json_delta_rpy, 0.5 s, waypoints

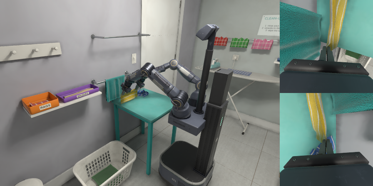R 688 51 129, 54 0 -84, 84 0 54, 2. L 688 251 130, 54 0 -84, -84 0 -54, 3. Base. Camera -467 1231 796, 62 -67 -40, -73 -68 1

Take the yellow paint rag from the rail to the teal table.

{"right": {"position": {"x": -67.3, "y": -2.3, "z": -69.0}, "rotation": {"roll": 0.2, "pitch": 6.2, "yaw": 0.0}, "grip": 0.03}, "left": {"position": {"x": -67.1, "y": -2.0, "z": -68.1}, "rotation": {"roll": 0.1, "pitch": 6.2, "yaw": 0.0}, "grip": 0.03}, "base": {"forward": 0.0, "left": 0.1, "turn_left": 0.0}}
